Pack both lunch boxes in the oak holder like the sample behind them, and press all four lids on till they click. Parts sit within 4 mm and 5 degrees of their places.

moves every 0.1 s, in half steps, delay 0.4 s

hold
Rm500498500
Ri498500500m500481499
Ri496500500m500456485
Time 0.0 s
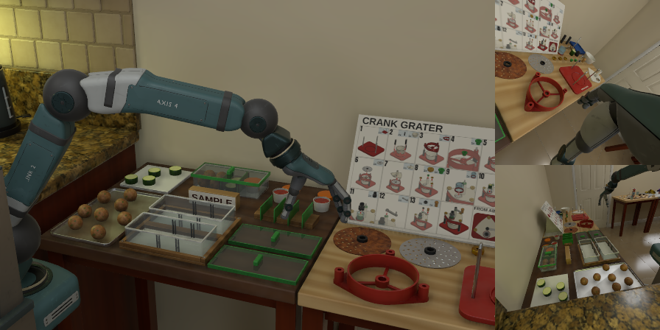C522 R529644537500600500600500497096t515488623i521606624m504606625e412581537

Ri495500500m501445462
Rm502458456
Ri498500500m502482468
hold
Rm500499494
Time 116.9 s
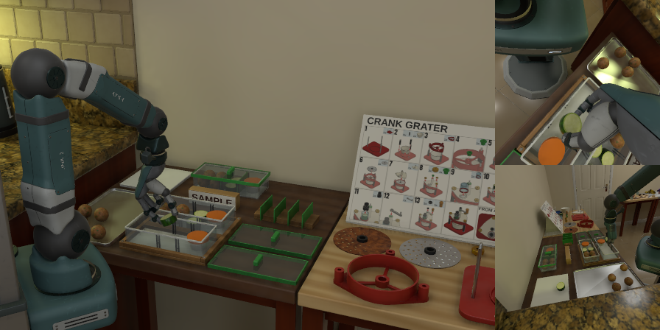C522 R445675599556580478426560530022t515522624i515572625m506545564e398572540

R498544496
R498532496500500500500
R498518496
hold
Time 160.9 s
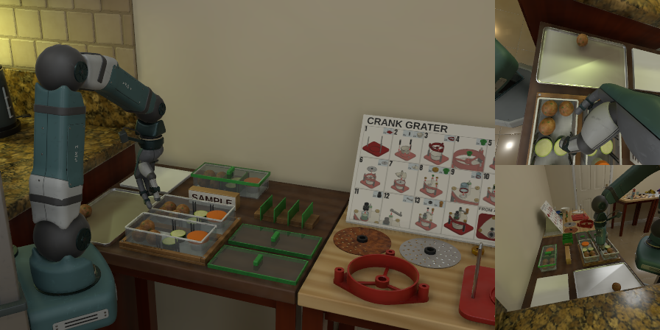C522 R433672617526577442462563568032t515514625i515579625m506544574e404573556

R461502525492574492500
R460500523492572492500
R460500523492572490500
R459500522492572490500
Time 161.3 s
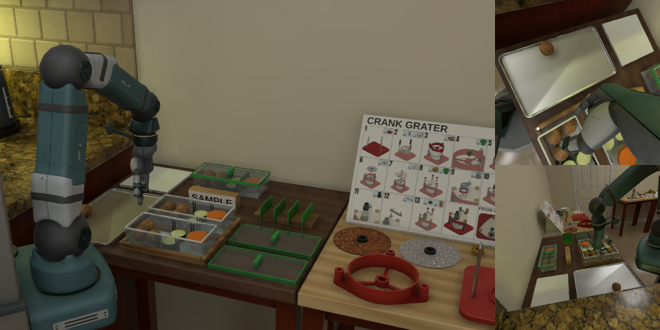C522 R424672622493574433504567574032t515514625i515579625m506544574e405574561

R459500522493572488500
R459500522493574488500
R458498520492574486500
R457498520492572486500
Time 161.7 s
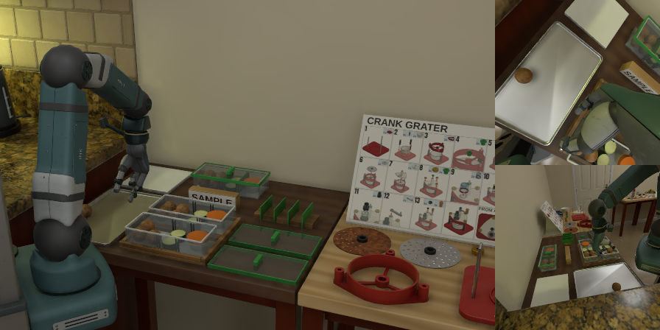C522 R412672629460571442548570553032t515514625i515579625m506544574e404575564

R457500520493570483500
R455502521493572483500
R455504521494572481500
R454508519494570481500
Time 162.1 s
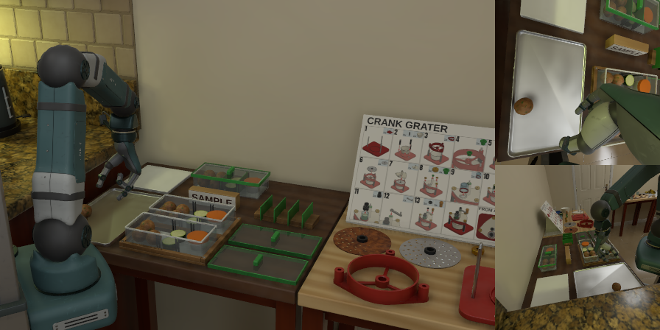C522 R402672634442573465573566516032t515514625i515579625m506544574e402575565

R454518519495570478500
R457528520496566480500
R469538515497548484500
R484542509498528490500
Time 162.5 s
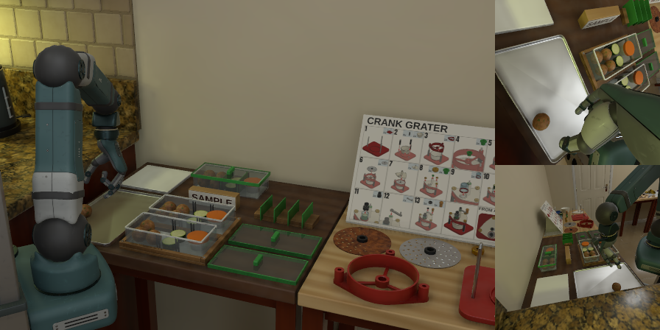C522 R393673639440579489579557478032t515514625i515579625m506544574e399575567

R494528502500512496500
hold
hold
R502500499500500500500
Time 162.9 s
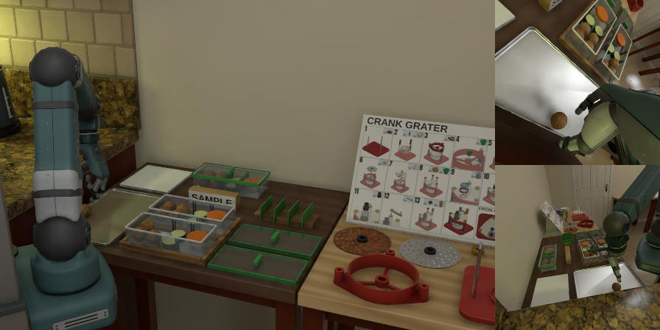C522 R384680644452587512567545441032t515514625i515579625m506544574e395578574

R502504499
R502518499
R503534497
R501542497
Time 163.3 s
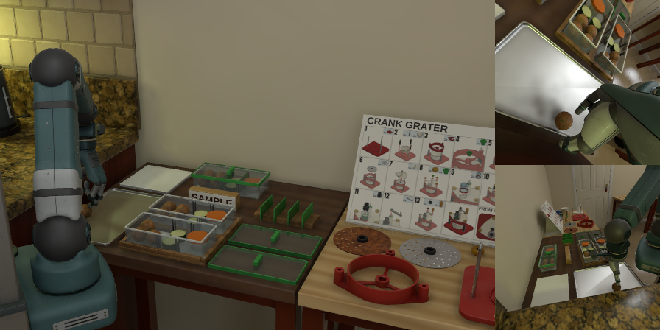C522 R384682644454588514566544439032t515514625i515579625m506544574e395578575

R499536498
R500522500
hold
hold
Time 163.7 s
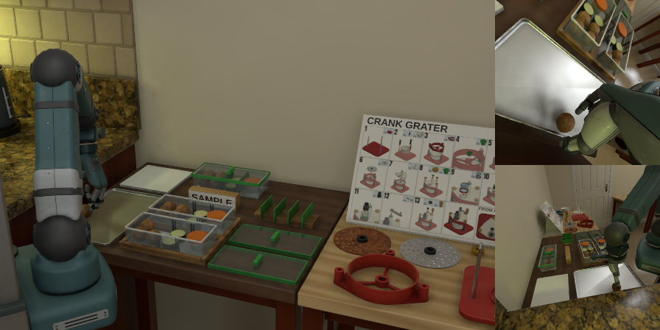C522 R384687644454588514566544439032t515514625i515579625m506544574e395580578

hold
Rt500505500i500495500
hold
Ri500495500
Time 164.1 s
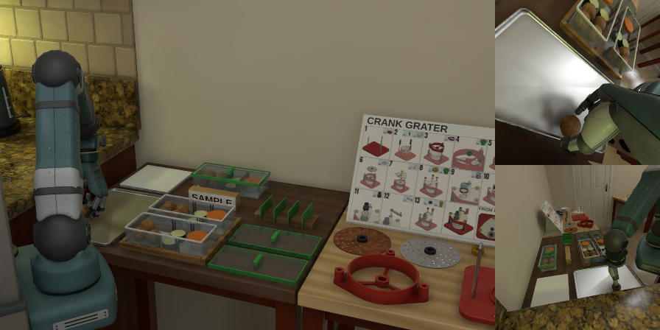C522 R384691644454588514566544439032t515514625i515578625m506544574e395580579

Rt500504500i500495500
Rt500504500i500495500
Rt500504500i500495500
Rt500505500i500495500
Rt500503499i501497499
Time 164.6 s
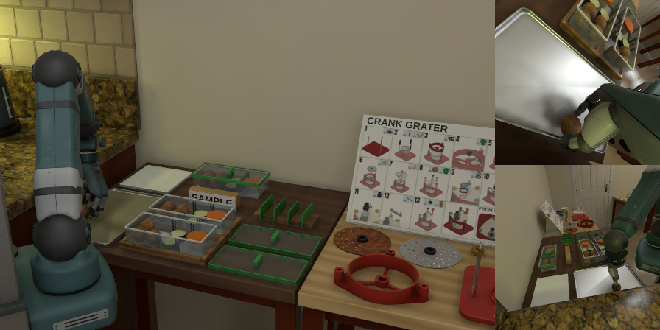C522 R384691644454588514566544439025t516519625i515574625m506543574e395580579

Rt500506498i501494498m500500497
hold
Rt500507499i500493499m500500497
Rm500500497
Rm500500497
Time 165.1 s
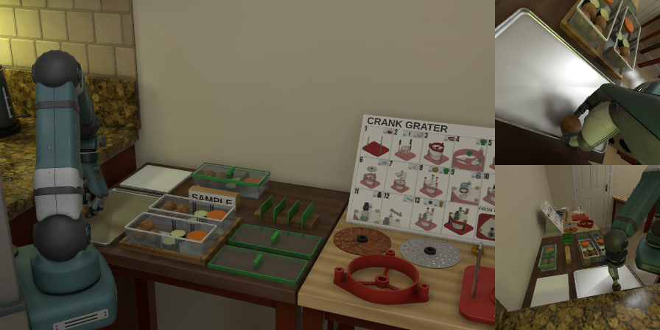C522 R384691644454588514566544439020t516522625i515570625m506544574e395580579

Rm500500497
hold
Rm500500497
R500488500
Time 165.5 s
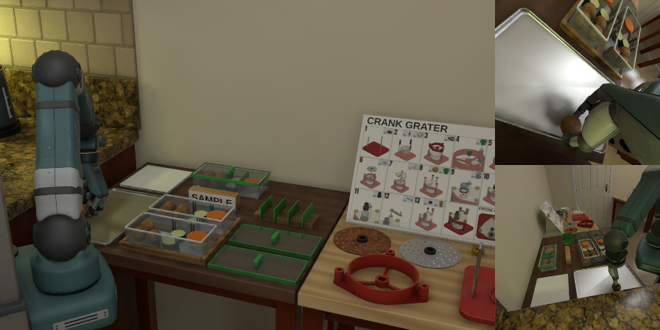C522 R384691644454588514566544439018t515523624i515569625m506544570e395580579

R500468500
R503442497500502500500
R512418493
R533418480500508500500
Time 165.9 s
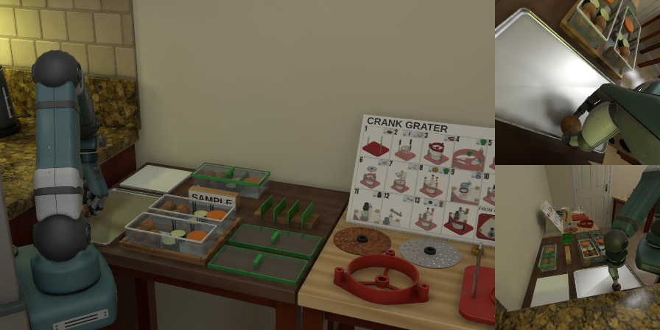C522 R384691644454588514566544439018t515523624i515568625m506544566e395580579

R564440460501514502500
R588468446501518502500
R596486440503520503500
R596498440503522503500
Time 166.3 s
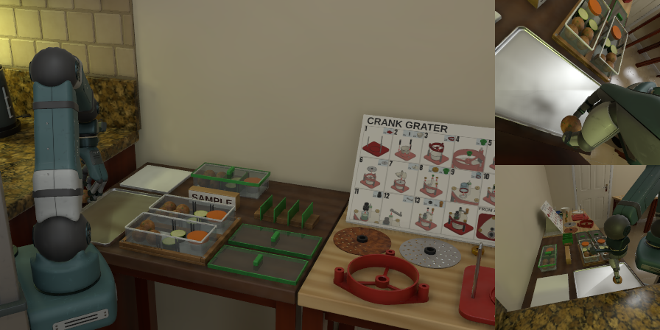C522 R387676642454588515564545438017t515523624i515568625m506544565e396576570

R592502440502522504500
R590502440502522504500
R590500440503522503500
R590502440503522503500
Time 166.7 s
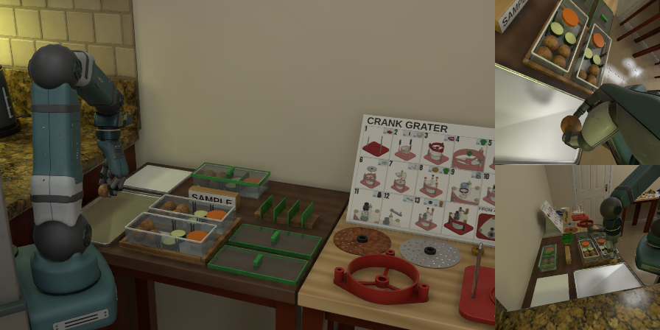C522 R405671632455586523555547431017t515523624i515568625m506544565e400573559

R589506443503520503500t501506499i501494499m500501499
R576512453503518503500
R553516467503514501500
R527516482502508499500
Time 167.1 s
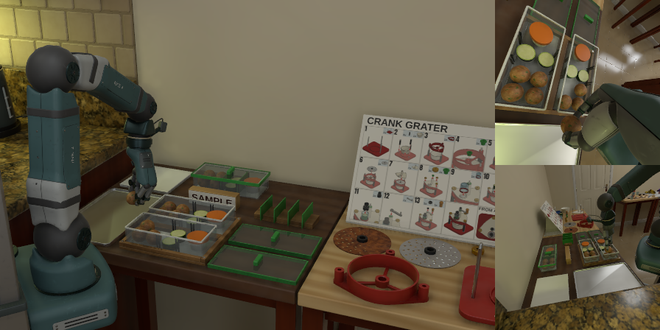C522 R426671619457585531543550425017t515524624i515568625m506544565e402572549

R507510497
R499504503500502500500
hold
hold
